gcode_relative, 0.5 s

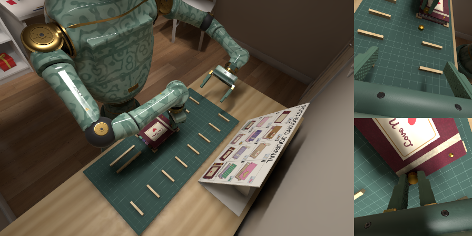R 395 13 51, -1 3 -100, -94 34 2, 17. L 428 248 107, -3 -82 -57, -100 0 6, 110. Base. Camera 693 -396 780, -34 49 -80, 74 66 9

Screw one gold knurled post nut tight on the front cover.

T1 G91 G1 X0.5 Y0.6 Z-0.2 A-0.1 B0.0 C-1.5 S27.9
